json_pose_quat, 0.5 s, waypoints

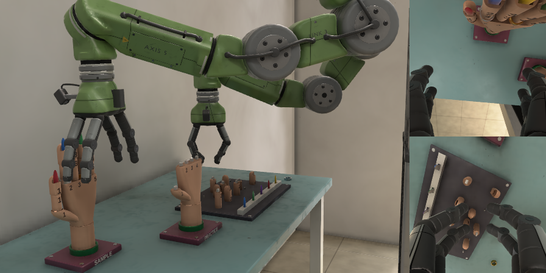R 411 -51 934, 0 1 -100, 94 35 1, 26, tips 19 -21 147, 18 21 146, -18 21 147, -18 -20 147. L 437 382 1011, 0 0 -100, 0 -100 0, 126, tips 18 74 147, 18 -74 147, -18 -74 147, -18 74 147. Base. Camera -38 1029 1185, 39 -91 -16, -92 -39 -3
{"right": {"position": [0.411, -0.051, 0.934], "rotation": [0.002, -0.570, -0.821, -0.006], "gripper": 0.026, "thumb": [0.019, -0.021, 0.147], "index": [0.018, 0.021, 0.146], "middle": [-0.018, 0.021, 0.147], "ring": [-0.018, -0.020, 0.147]}, "left": {"position": [0.437, 0.382, 1.011], "rotation": [0.001, 1.000, 0.000, 0.000], "gripper": 0.126, "thumb": [0.018, 0.074, 0.147], "index": [0.018, -0.074, 0.147], "middle": [-0.018, -0.074, 0.147], "ring": [-0.018, 0.074, 0.147]}, "base": [0.000, 0.000, 0.000]}

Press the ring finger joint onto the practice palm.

{"right": {"position": [0.447, -0.155, 0.883], "rotation": [0.002, -0.477, -0.879, 0.002], "gripper": 0.027, "thumb": [0.019, -0.022, 0.147], "index": [0.018, 0.022, 0.147], "middle": [-0.018, 0.022, 0.147], "ring": [-0.018, -0.021, 0.147]}, "left": {"position": [0.437, 0.381, 1.011], "rotation": [0.000, 1.000, 0.000, -0.001]}}
